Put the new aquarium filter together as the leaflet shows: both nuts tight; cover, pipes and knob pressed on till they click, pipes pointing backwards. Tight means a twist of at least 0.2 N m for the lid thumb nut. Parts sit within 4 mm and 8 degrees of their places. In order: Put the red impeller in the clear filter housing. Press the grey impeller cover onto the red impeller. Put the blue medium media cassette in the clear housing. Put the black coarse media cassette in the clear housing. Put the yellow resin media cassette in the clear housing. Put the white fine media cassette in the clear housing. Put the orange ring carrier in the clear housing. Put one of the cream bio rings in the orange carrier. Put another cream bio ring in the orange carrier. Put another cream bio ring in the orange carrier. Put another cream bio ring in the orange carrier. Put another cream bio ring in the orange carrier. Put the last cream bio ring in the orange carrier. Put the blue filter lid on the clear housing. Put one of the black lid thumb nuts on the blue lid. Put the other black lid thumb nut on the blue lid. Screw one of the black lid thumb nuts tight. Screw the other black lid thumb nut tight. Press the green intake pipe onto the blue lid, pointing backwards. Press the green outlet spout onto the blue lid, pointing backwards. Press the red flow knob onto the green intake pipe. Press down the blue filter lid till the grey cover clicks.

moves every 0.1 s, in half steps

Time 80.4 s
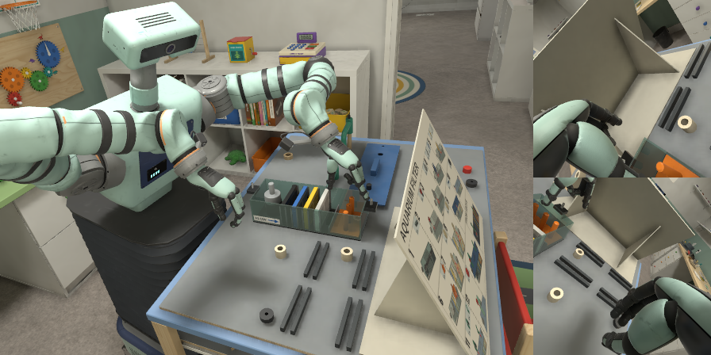C532 R469613395500600500585500447017t512524605i520554605m505555606e397544359 L531620420508599493427511567058t513509604i515414605m505463566e525582513

Lt500503499m500500494
Li499497499
Lm500500499
hold
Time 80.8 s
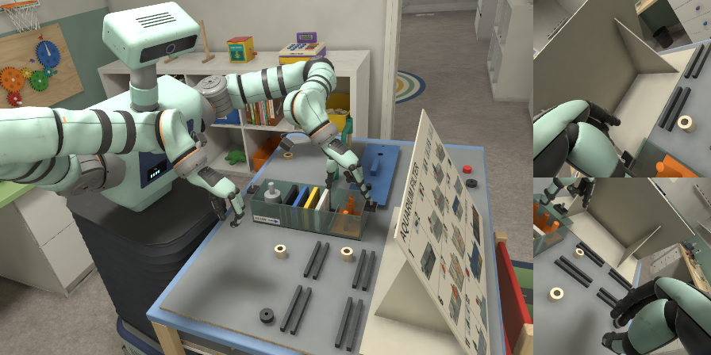C532 R469613395500600500585500447017t512524605i520554605m505555606e397544359 L531620420508599493427511567060t513511603i513412604m505463562e525582513

hold
L496476492498512499500t500491501i500505501
L494456479497526497500t500485501i500511501
L490460463494544495500t500485501i500511501
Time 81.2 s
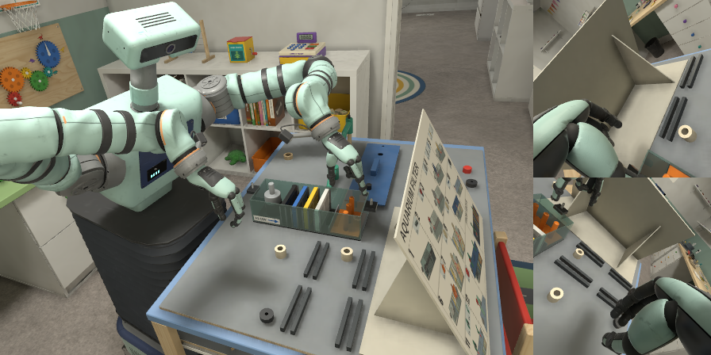C532 R469613395500600500585500447017t512524605i520554605m505555606e397544359 L530616418509599491434512574050t513503604i513417605m505463562e525581513

L488476449491560495500t500488500i500512500
L489498444488566495500t500488500i500513500
L489522444487566497500t500493500i500512500
L492558454488556498500t500495500i500505500
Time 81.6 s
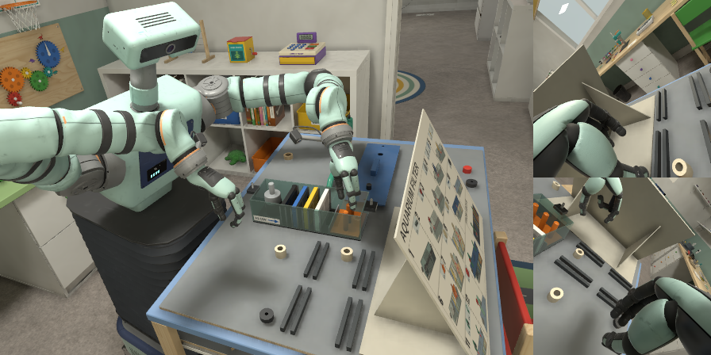C532 R469613395500600500585500447017t512524605i520554605m505555606e397544359 L528617404504598480481521596027t513488605i513434605m505464562e525589509

L493588465491542498500t500497500i500505500
L494584482496524499500
L497562495497508500500t500497500
L497532500t500496499i500505499
